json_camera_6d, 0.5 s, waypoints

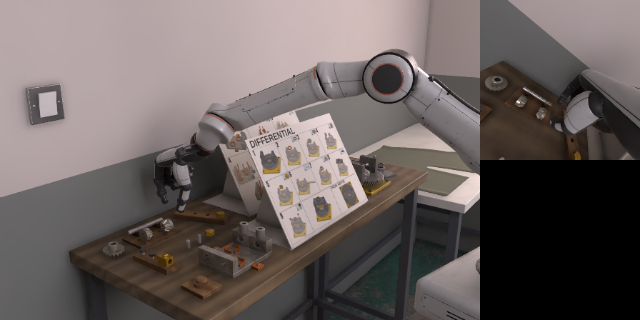R -185 113 1382, -8 92 38, -75 -31 58, 21, tips 21 36 177, 21 96 178, 9 61 105, -14 57 94, -31 56 84. Base. Camera 1457, -2 -96 -29
{"arm": {"position": [-0.185, 0.113, 1.382], "rotation": [-0.652, 0.237, -0.720, -0.753, -0.308, 0.581], "gripper": 0.021, "thumb": [0.021, 0.036, 0.177], "index": [0.021, 0.096, 0.178], "middle": [0.009, 0.061, 0.105], "ring": [-0.014, 0.057, 0.094], "little": [-0.031, 0.056, 0.084]}, "base": [0.000, 0.000, 0.000]}

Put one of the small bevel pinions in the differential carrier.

{"arm": {"position": [-0.198, 0.152, 1.374], "rotation": [-0.646, 0.231, -0.728, -0.758, -0.307, 0.575], "gripper": 0.022, "thumb": [0.021, 0.036, 0.177], "index": [0.022, 0.097, 0.179], "middle": [0.009, 0.062, 0.105], "ring": [-0.015, 0.057, 0.093], "little": [-0.030, 0.056, 0.084]}, "base": [0.000, 0.000, 0.000]}
